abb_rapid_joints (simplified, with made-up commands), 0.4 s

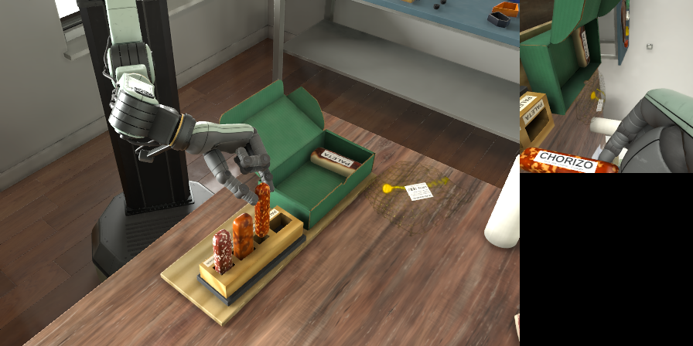R joints 1 42 71 59 -89 -128, 789 190 194, 67 43 -60, -52 85 2, 12, tips 20 34 149, 21 76 150, 8 54 76, -14 52 67. Torso joints 717. Base. Camera 1450 14 843, -72 19 -67, 26 97 0
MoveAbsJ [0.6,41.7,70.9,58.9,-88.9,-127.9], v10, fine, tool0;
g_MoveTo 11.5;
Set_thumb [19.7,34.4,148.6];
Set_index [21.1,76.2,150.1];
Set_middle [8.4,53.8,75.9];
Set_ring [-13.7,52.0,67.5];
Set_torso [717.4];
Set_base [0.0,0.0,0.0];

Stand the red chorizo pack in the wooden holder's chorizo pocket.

MoveAbsJ [1.0,40.8,70.2,59.5,-88.2,-129.4], v40, fine, tool0;
g_MoveTo 0.0;
Set_thumb [20.5,45.5,145.9];
Set_index [22.1,65.8,147.2];
Set_middle [8.4,53.3,76.5];
Set_ring [-13.7,52.0,67.4];
Set_base [0.1,0.0,0.0];
